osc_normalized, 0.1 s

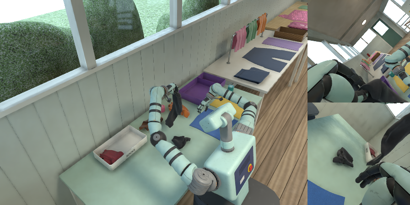R 464 -420 138, 5 17 -98, 30 94 18, 52, tips 12 7 104, 18 72 105, 3 72 105. L 550 -175 416, 0 -57 -82, 0 82 -57, 2, tips 14 -35 103, 18 -49 105, 4 -49 104. Base. Camera -195 848 1267, 55 -59 -59, -76 -65 -5

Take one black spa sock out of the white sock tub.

[0.000, 0.000, 0.000, 0.000, 0.000, 0.000, -0.29, 0.000, 0.000, 0.000, 0.000, 0.000, 0.000, 0.000, 0.000, 0.000, 0.000, 0.000, 0.000, 0.000, 0.000, 0.000, 1.00, 0.000, 0.000, 0.000, 0.000, 0.000, 0.000, 0.000, 0.000, 0.000, 0.000, 0.000, 0.000]
